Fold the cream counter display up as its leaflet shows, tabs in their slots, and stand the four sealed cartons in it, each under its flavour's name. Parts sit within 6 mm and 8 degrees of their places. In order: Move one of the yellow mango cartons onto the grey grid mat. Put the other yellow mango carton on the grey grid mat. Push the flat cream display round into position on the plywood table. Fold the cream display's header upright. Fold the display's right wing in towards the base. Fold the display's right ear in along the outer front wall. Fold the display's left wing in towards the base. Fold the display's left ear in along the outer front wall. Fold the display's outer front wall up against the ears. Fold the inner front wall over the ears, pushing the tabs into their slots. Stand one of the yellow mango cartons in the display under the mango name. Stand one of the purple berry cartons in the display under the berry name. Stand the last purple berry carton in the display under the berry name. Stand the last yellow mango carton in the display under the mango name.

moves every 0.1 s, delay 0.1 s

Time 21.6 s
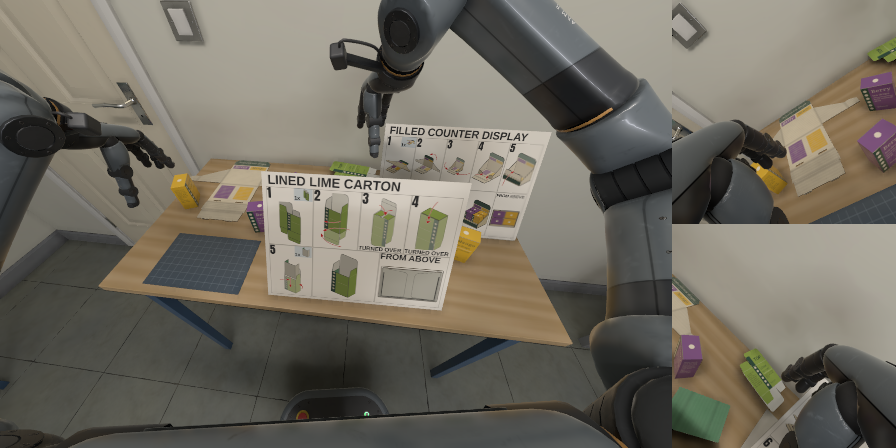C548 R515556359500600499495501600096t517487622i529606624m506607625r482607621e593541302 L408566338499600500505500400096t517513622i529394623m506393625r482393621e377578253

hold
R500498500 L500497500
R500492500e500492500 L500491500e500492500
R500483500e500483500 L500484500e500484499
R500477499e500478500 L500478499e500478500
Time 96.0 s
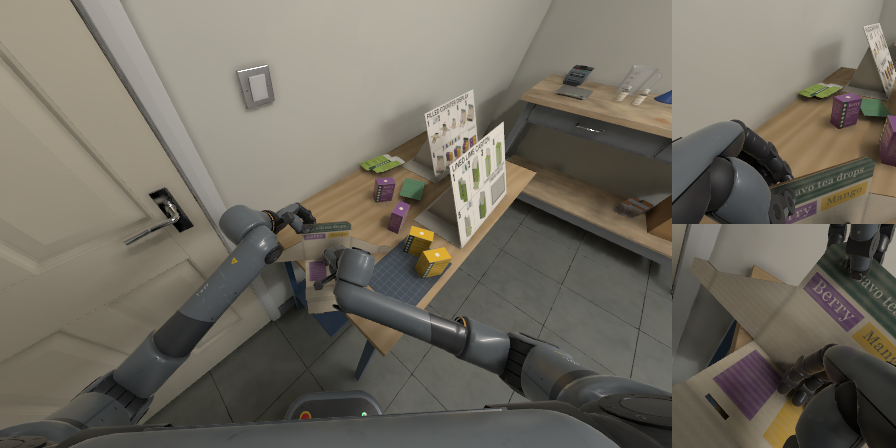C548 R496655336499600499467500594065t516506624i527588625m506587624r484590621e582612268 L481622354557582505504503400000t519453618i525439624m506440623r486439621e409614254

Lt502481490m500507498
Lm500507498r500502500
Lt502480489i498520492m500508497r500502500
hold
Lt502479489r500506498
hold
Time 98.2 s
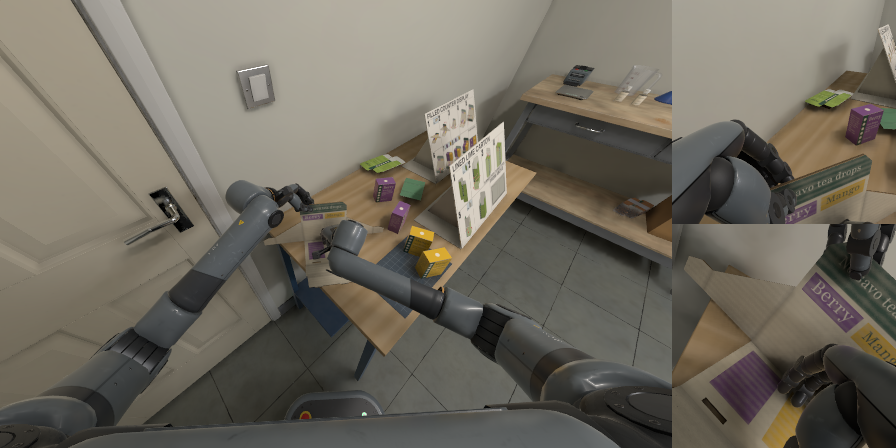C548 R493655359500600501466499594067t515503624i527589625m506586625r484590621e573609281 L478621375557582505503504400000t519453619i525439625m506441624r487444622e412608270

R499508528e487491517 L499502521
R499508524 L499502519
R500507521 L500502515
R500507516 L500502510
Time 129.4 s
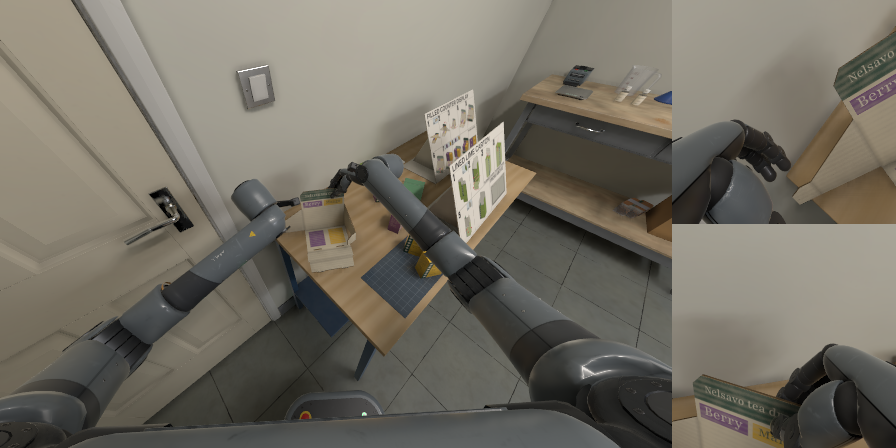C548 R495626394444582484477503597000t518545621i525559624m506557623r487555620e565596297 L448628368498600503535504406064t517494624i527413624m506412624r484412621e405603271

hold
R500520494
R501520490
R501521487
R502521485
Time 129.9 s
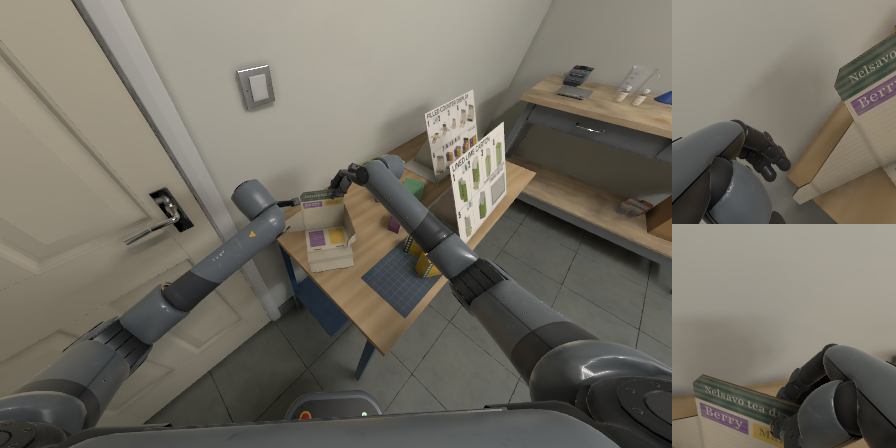C548 R496626393444582484477503597000t518545621i525559624m506557624r487555621e566597296 L448628368498600503535504406064t517494624i527413624m506412624r484412621e405603271

R502521485
R501522488
R500522492
hold
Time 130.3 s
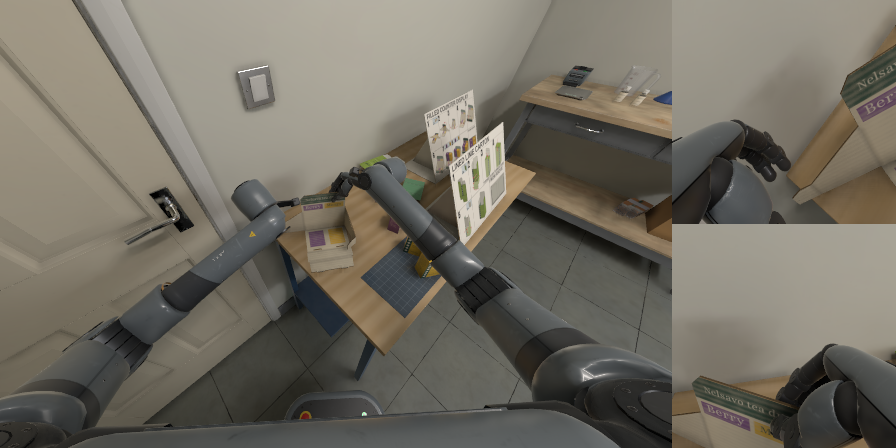C548 R496626389444582485477502597000t518545621i525558624m506557624r487556621e568600294 L448628368498600503535504406064t517494624i527413624m506412624r484412621e405603272

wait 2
Lt500501500i500499500m500501500
Lt500505500i501494501m500511498r501507499
Lt500511500i501488501m500532482r502527490
Lt500516499i501486500m500539464r503544467
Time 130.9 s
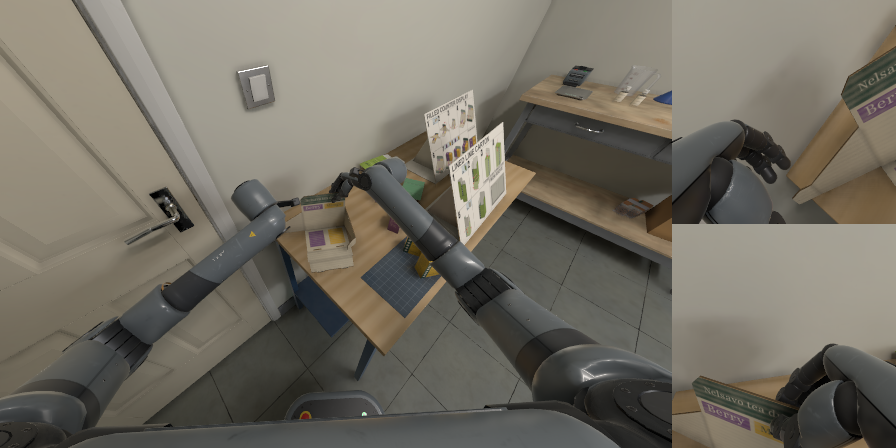C548 R496626388444582485477503597000t518545621i525558624m506557624r487556621e569600293 L448628368498600503535504406066t517496624i528409625m506419623r484417620e405603272

Lt500514498i501489498m500530459r502538454
Lr501520462
Li500498499
Lm500501494r500501493
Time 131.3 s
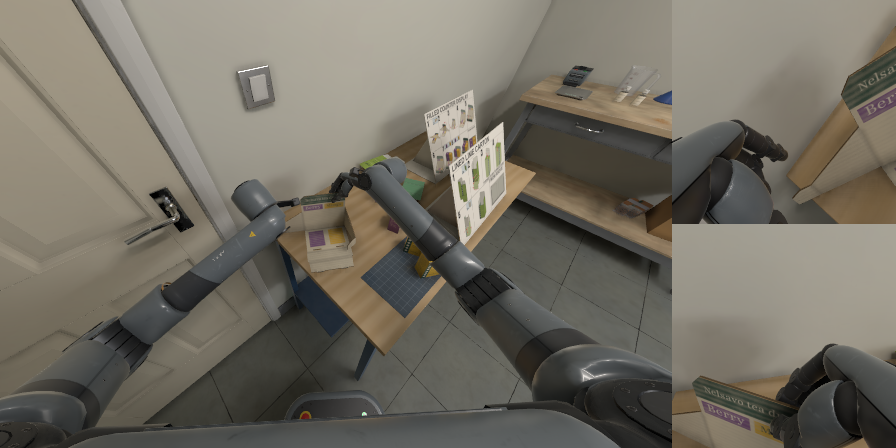C548 R496626388444582484477503597000t518545621i525558624m506557624r487556621e569600293 L448628368498600503535504406068t517512622i529399625m506456580r487460574e405603272

Lm500500495r500500495
Lr500499496
R500522497
R500521497
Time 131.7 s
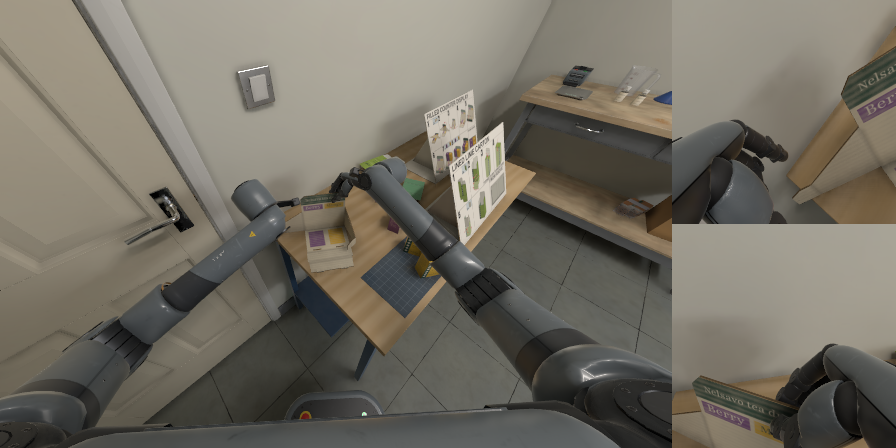C548 R496626388444582484477503597000t518545621i525558624m506557624r487556621e569600293 L448628368498600503535504406068t517512622i529399625m506456575r487460567e405603272

hold
hold
hold
hold
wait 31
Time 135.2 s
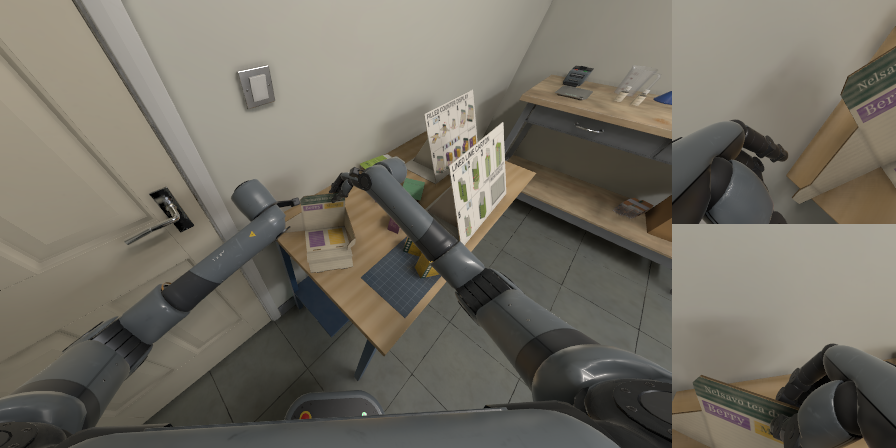C548 R496626388444582484477503597000t518545621i525558624m506557624r487556621e569600293 L448628368498600503535504406068t517512622i529398625m506456575r487460567e405603272

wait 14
Lt500497501i500501500
L499504505t500499500i500498499
L499506506499499500500t500497501i500499500
L500508507i500497499
L500510509499499500500t500496501i500500499
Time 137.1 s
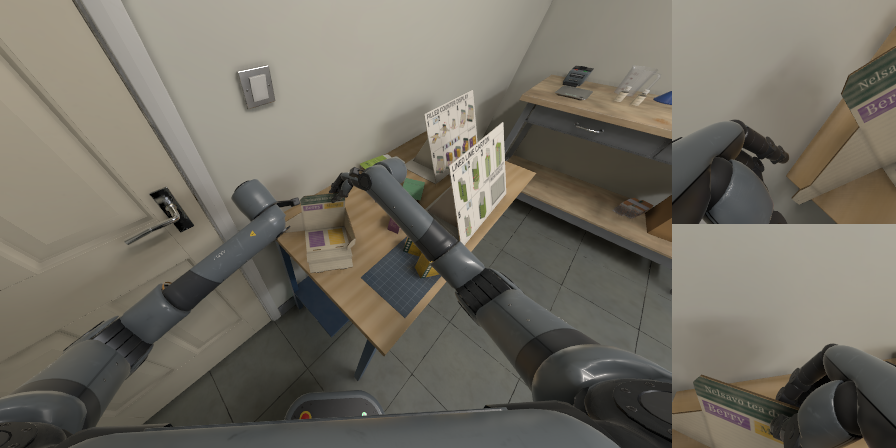C548 R496626388444582484477503597000t518545621i525558624m506557624r487556621e569600293 L448629369498600503535503407066t517511622i528401626m506456575r487460567e406603272

L499510509499499500500t500493502i500502501r500500499
L499510509499499500500t500487502i499508502m500500498r500500498
L499510509499499500500t500496500i500504500m500500501r500500499
L499511510499499500500t500492501i499509501m500500499r500500499
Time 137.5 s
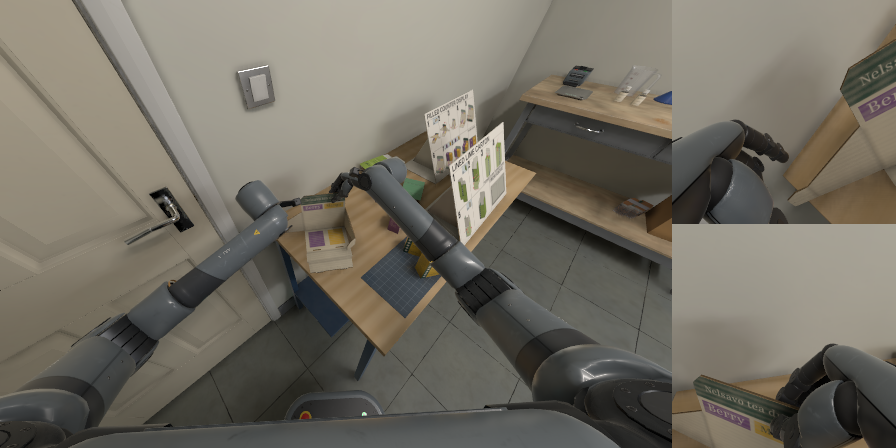C548 R496626388444582484477503597000t518545621i525558624m506557624r487556621e569600293 L448633371498600502537502407058t517503624i528402626m506456574r487460566e407603273

L499512510499498500500t500503499i500496499m500500501r500500501e502498505
L499511509t500498499i500500499
L499511509499499500500
L499511509499499500500t500497499i500504499
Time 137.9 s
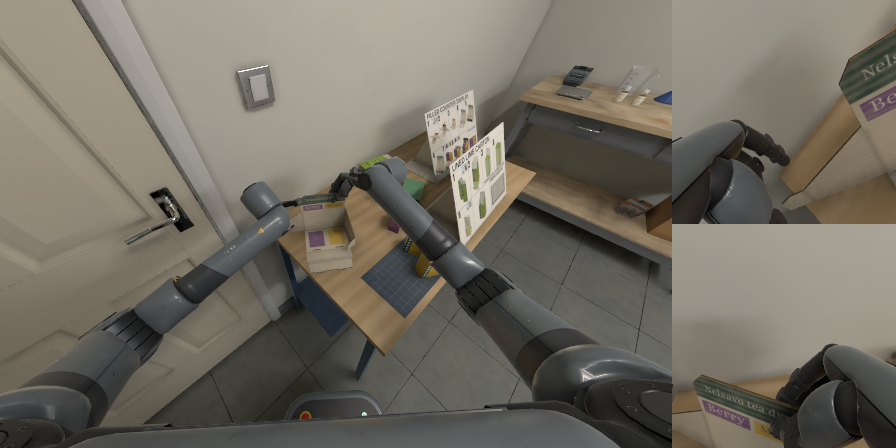C548 R496625388444582484477503597000t518545621i525558624m506557624r487556621e569600293 L447636374498600501539502408053t517500624i528405626m506456575r487460566e408603275

L500511509499499500500t500496500i500503500
L500513508i500504500
L500519505i500505500
L500525500500499500500
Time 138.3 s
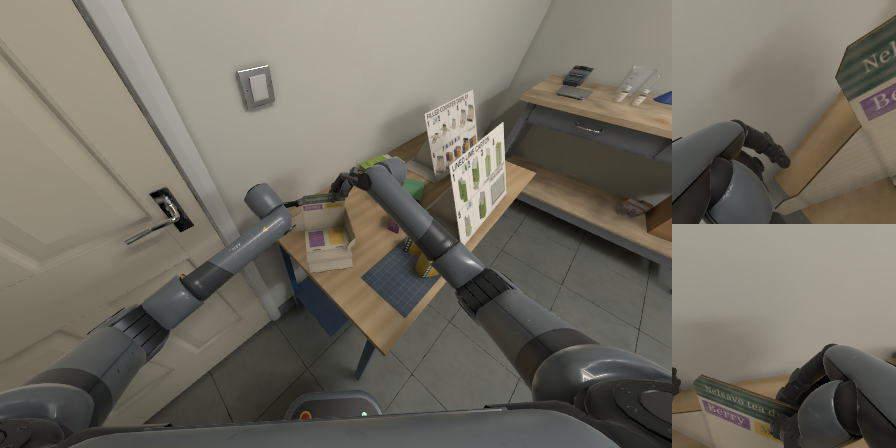C548 R496625388444582484477503597000t518545621i525558624m506557624r487556621e569600293 L447640377498600500540501408046t517496623i528409625m506456575r487460567e411603277

L501527496t500491500i499507500m500500499r500500499
L501523492500500500500t500486500i499510500m500500498r500500498
L502513486500503500500t500491500i499506500
L503505480500506499500t500502500i500498500m500500501r500500501
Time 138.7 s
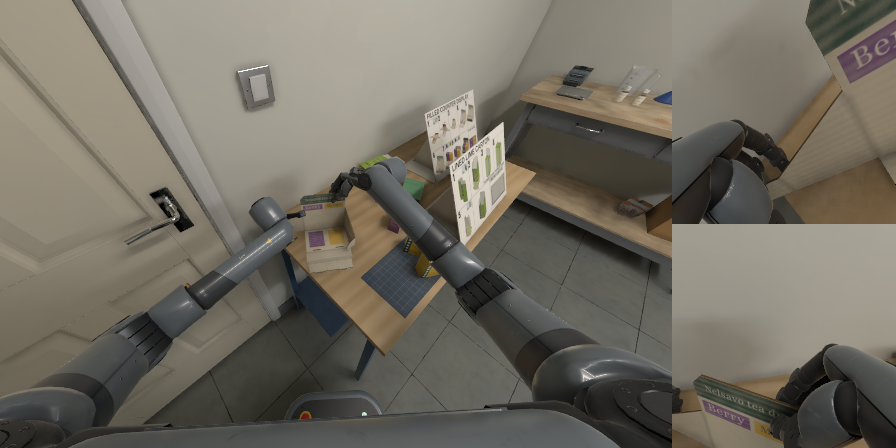C548 R496625388444582484477503597000t518545621i525558624m506557624r487556621e569600293 L447650375498600500540501409034t517488624i527418625m506456574r487460566e411606274

L504501478500508499500t500513500i501491500
L505500478499509499500t500507500i500497500e484499483
L507500480499510500500t500508500i501496500
L510500482500510500500i500498500
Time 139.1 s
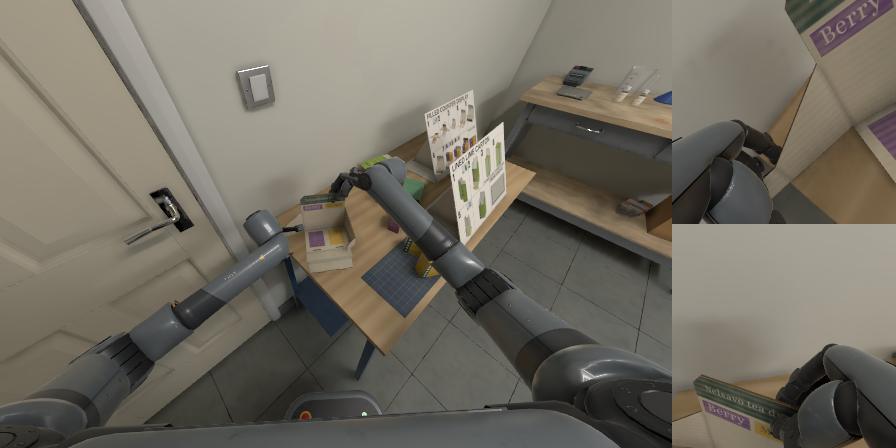C548 R496626388444582484477503597000t518545621i525558624m506557623r487556621e569600293 L449651365499600500530501405043t517493624i527411625m506456575r487460567e406607266

L513500483500510499500t500508500i501494500
L515500484499511499500t500504500
L519500486499513499500t500506500i501494500
L522500488500514499500i500495500
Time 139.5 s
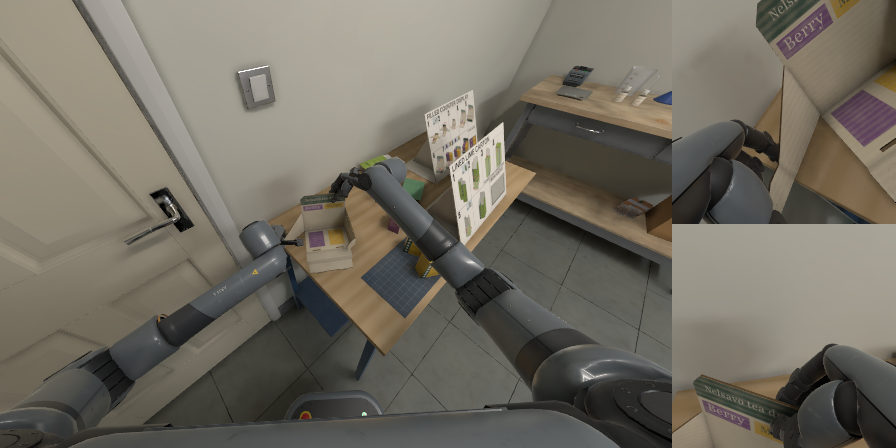C548 R496626388444582484477503597000t518545621i525558624m506557623r487556621e569600293 L454650356499600500515500401053t517500624i528405625m506456575r487460567e402607260

L526501492500515498500t500506500i501494499
L530501496500514498500i500496499
L533501502500511499500t500505499i500495499
L534502508500507499500e514501518
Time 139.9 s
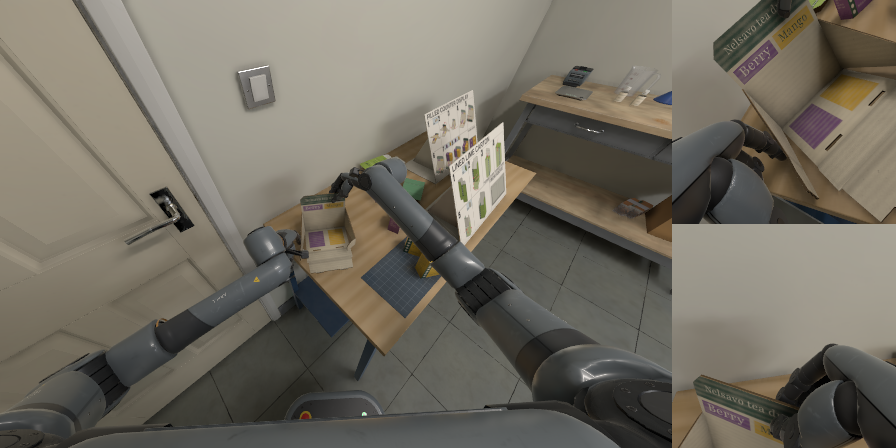C548 R496626388444582484477503597000t518545621i525558624m506557623r487556621e569600293 L466650351501600500494500400063t516506624i529398624m506456575r487460567e401607260

L532502515499505499500t500504499i500496499e517501522
L527503520499504500500t500502499i500499499
L523503526500504500500t500504499i500497498
L519504529500503499500
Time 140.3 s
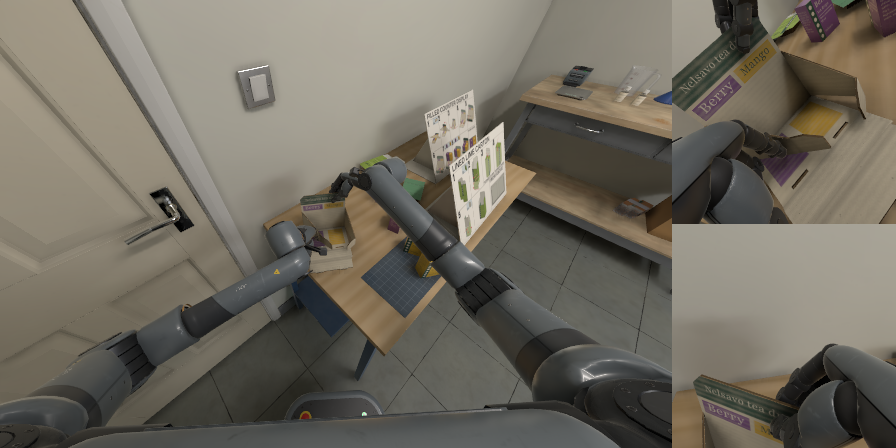C548 R496625388444582484477503597000t518545621i525558624m506557623r487556621e569600293 L479650356501600500485500401068t516510623i529395624m506456575r487460567e409607269

L512503524500502499500
L504502514t501497501i500504501
L496501496t501499501
L489500480500498500500t500497501i499508503
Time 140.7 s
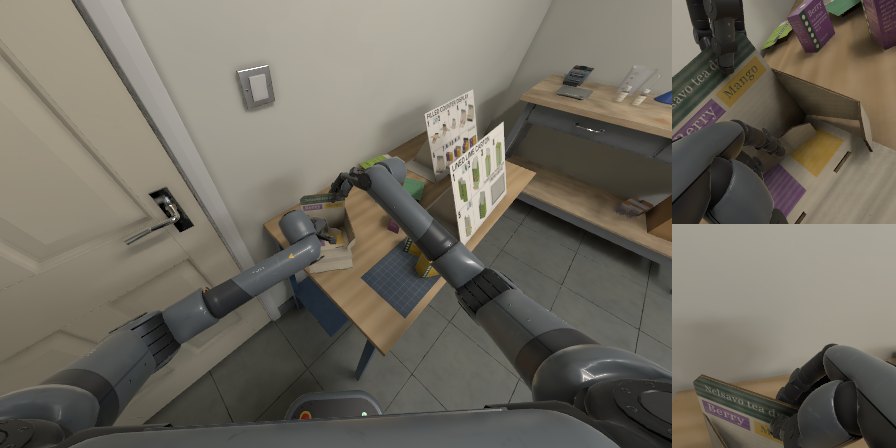C548 R496625388444582484477503597000t518545621i525558624m506557623r487556621e569600293 L484650364502600500482500402071t516513622i529394623m506456575r487460567e415606276

L481500474500497500500i499508503
L475500477500496501500t500496501
L470501483499495501500t500496501e477497478
L467502490499495501500t500491502i499508500m500500498r500500498e477494481
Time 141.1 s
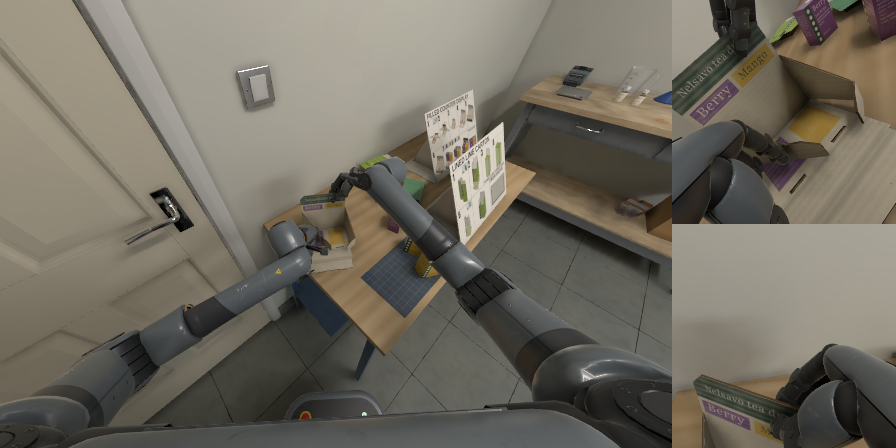C548 R496625388444582484477503597000t518545621i525558624m506557623r487556621e569600293 L477650354502600501485501401062t517509623i528404626m506456575r487460567e408608267

L471502495499495500500t500483503i499515500m500500497r500500497
L479502499499496500500t500480503i499518500m500500497r500500497
L489502502t500505499i501490499m500500502r500500502
L497502502
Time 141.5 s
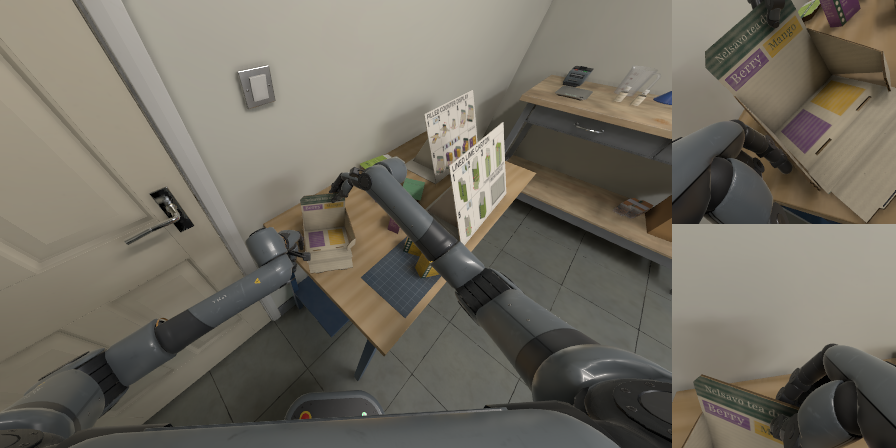C548 R496626388444582484477503597000t518545621i525558624m506557623r487556621e569600293 L465650350502600500492501400040t517494626i527419626m506456572r487460564e400606260

hold
hold
L499497503502500500500t500500499i500499499
L499491503505500500500t500495501i500504501m500500499r500500499
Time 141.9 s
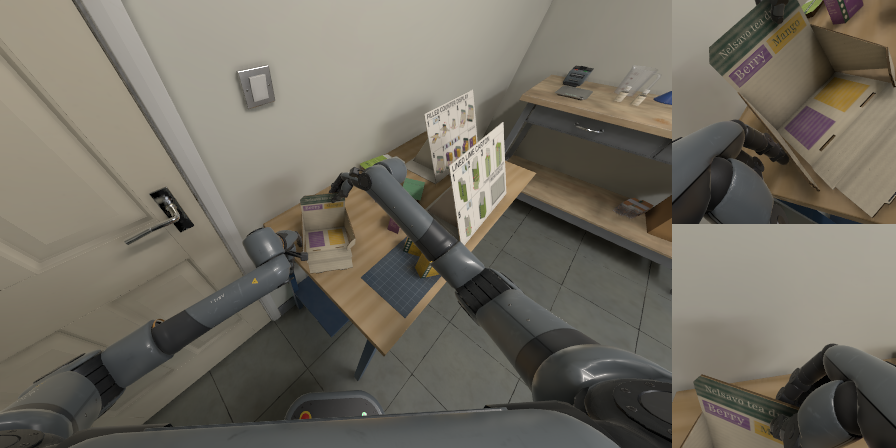C548 R496626388444582484477503597000t518545621i525558624m506557623r487556621e569600293 L465650350501600500493500400059t517505624i528403626m506456575r487460567e400606259

L499485503507501500500t500483502i499517501m500500497r500500497
L499482504509504500500t500479502i498522501
L502488507510509502500t500502499i500498499m500500501r500500501
L505496510509514505500t500507497i501494498
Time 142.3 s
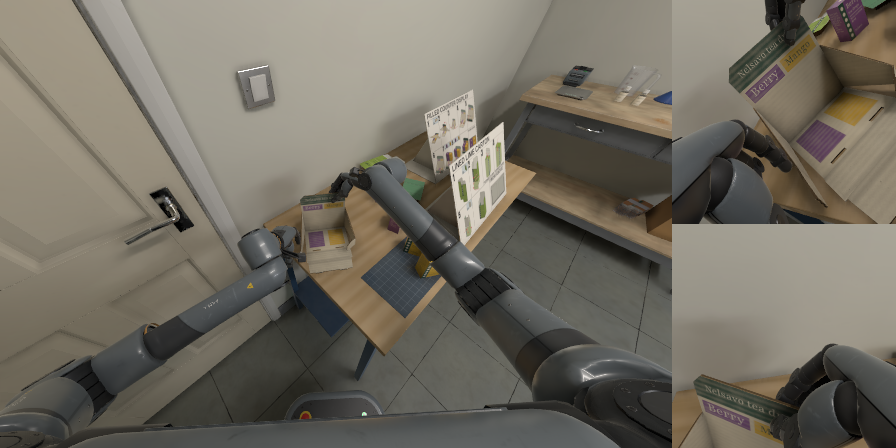C548 R496626388444582484477503597000t518545621i525558624m506557623r487556621e569600293 L464643351502599511490511401038t517491626i527418627m506456573r487460564e397605257

L507500512508517506500t500511498
L506502512507517506500t500501499i500500499
L506502511507517506500t500496500i500503500
L507501511508517506500t500493500i499506500
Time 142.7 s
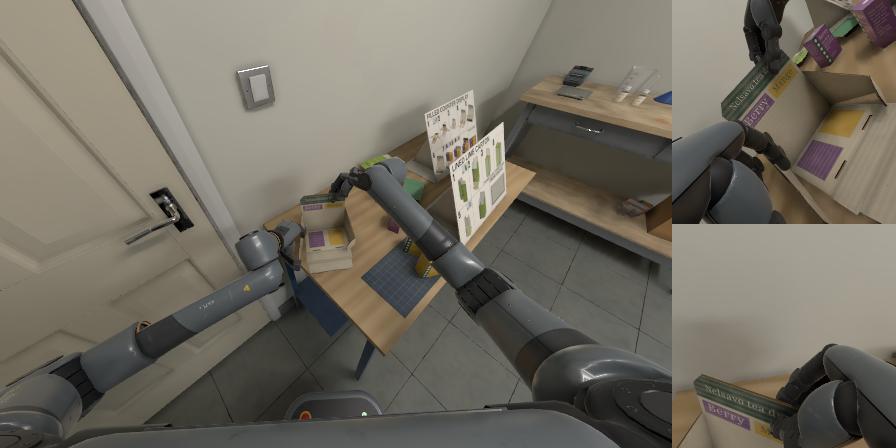C548 R496626388444582484477503597000t518545621i525558624m506557623r487556621e569600293 L467642354497597523466521408048t517498624i527412625m506456575r487460567e395602258

L507503511507517506500t500497500e493488509
L506504510506515505500t500497500i500504500e494489509
L503511508504510503500t500498500
L502517505502504502500i500503500
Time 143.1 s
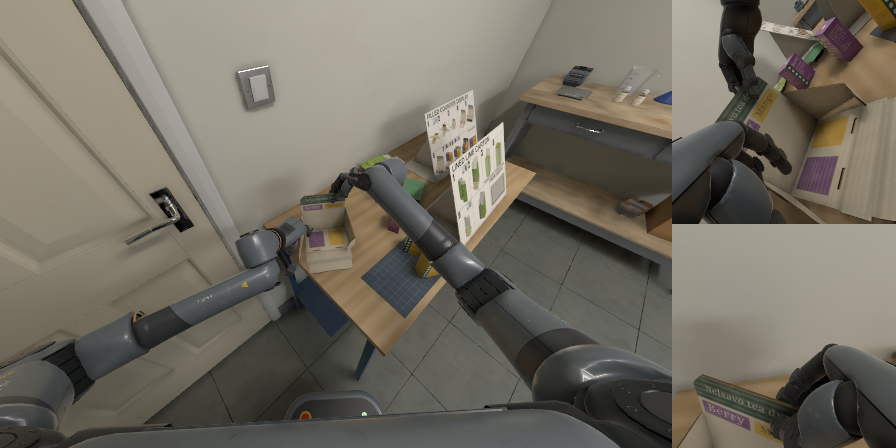C548 R496626388444582484477503597000t518545621i525558624m506557623r487556621e569600293 L469642358496594535443526422039t517493624i527418625m506456575r487460567e392598262

L502514503501496501500t500498500i500503500
L503510502500489501500t500495500i500505500
L503507502499485501500t500499500i500502500
L503505502499483502500t500491500i499510499m500500498r500500498
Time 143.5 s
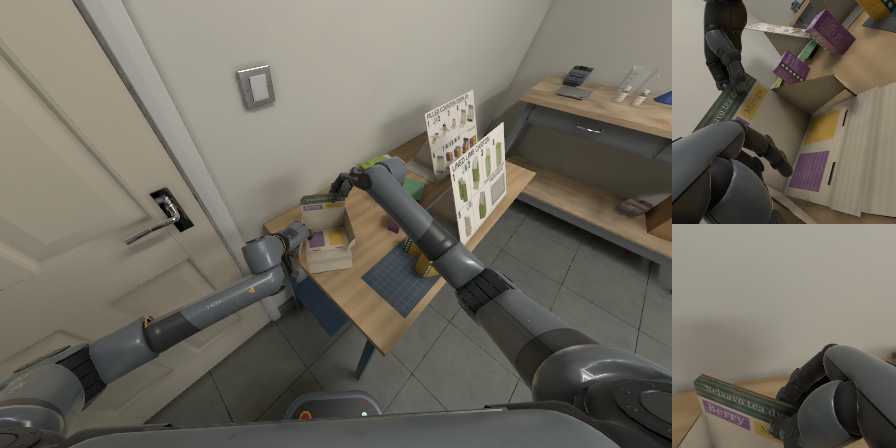C548 R496626388444582484477503597000t518545621i525558624m506557623r487556621e569600293 L470647359492593536445526421035t517490624i526422625m506456575r487460567e396602261

L503504501499481502500t500500499i500502500m500501500r500501500
L503504501499480502500t500495500i500505500m500500501r500500501
L504504502499481502500t500492500i500503501m500500501r500500501
L504504502499481502500e526510507
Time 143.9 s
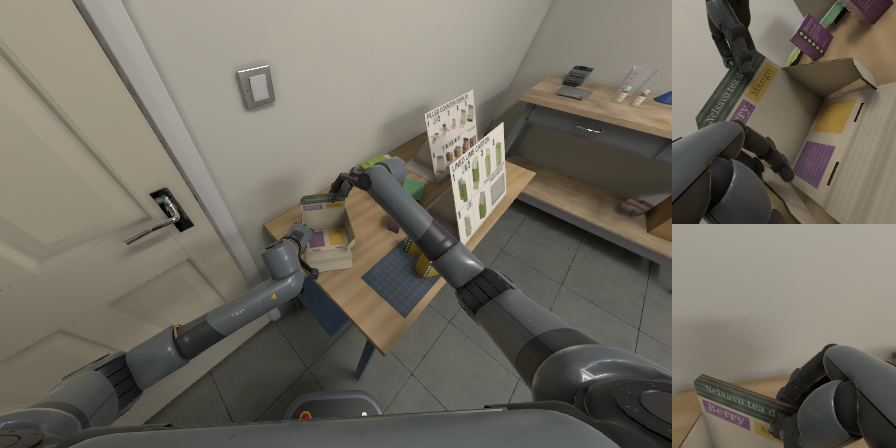C548 R496626388444582484477503597000t518545621i525558624m506557623r487556621e569600293 L471648359481593532468525409028t517486623i526427625m506457575r487460566e407611260

L504503502499480502500t500498500i500503500
L504503503498478503500t501489498i499514497m500500498r500500498
L505503503498476503500t502478494i498524492m500500497r500500497
L506503504498474503500t503471491i498528488m500500497r500500497
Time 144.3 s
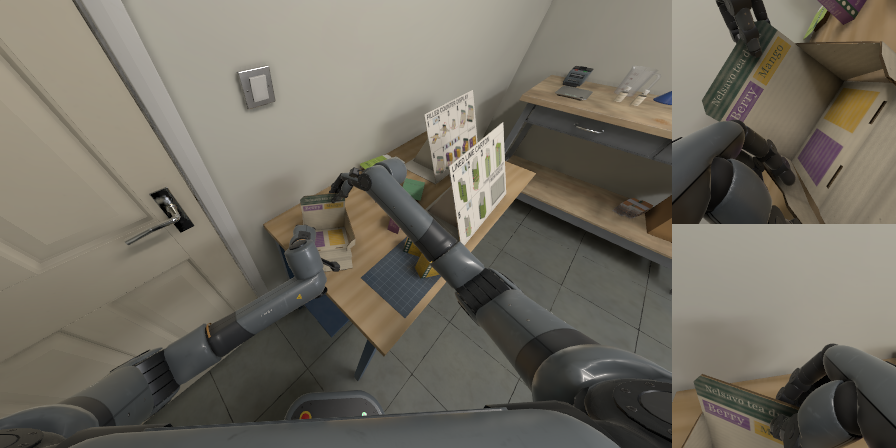C548 R496626388444582484477503597000t518545621i525558624m506557623r487556621e569600293 L473648359470592524496524403017t517478624i525433625m506456575r487460566e419615263

L505503505498473503500t502480494i499515494m500500497r500500497
L505503507499472503500t502493499i500505499m500500497r500500497
L505504510499472503500t502500501i500501501m500500497r500500497
L506505513498473503500t502500501i500499501
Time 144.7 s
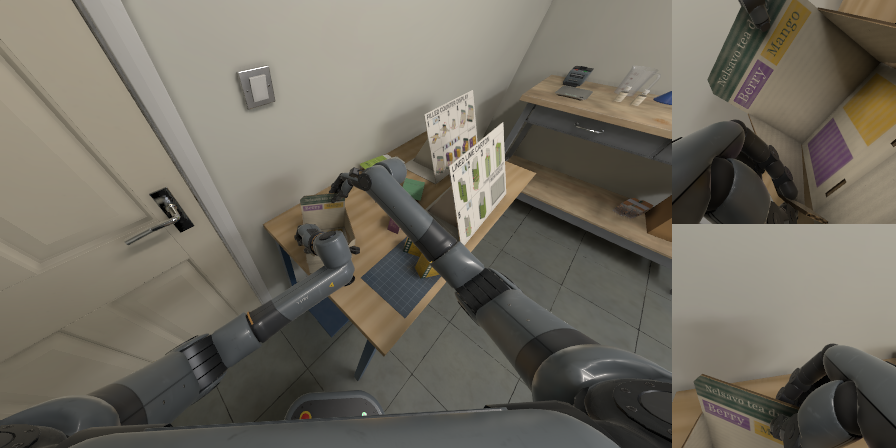C548 R496626388444582484477503597000t518545621i525558624m506557623r487556621e569600293 L474648359460591509534524409000t516463620i524449620m506456570r487460562e437616270

L506506515498475503500t500499500i500499500m500500501r500500501e540479529
L506506515498477503500t500495499i500502499m500500502r500500502e534473531
L504506513498481502500e527473526
L502505510499485501500i500503499e522477520
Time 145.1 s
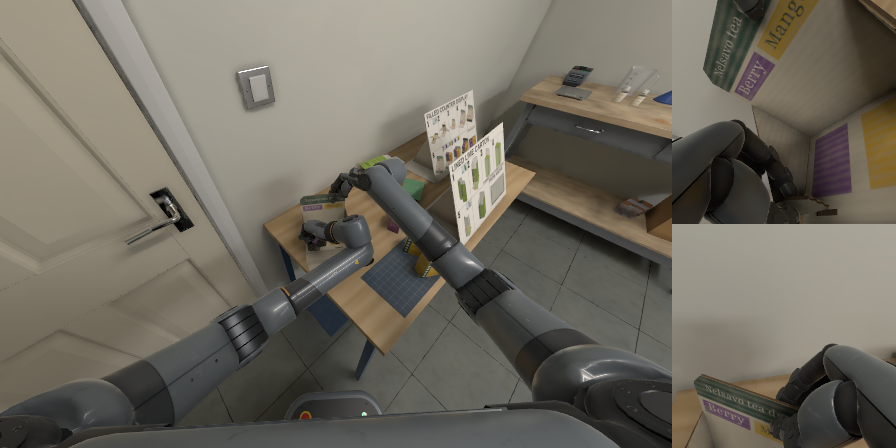C548 R496626388444582484477503597000t518545621i525558624m506557623r487556621e569600293 L476649364456590492565526429000t514466622i524449621m506456570r487460562e455607281

L501504506499491501500e513484512
L500504505499496500500t503495498e505491507
Lt503494498e501497504
Lt504493497i500502499
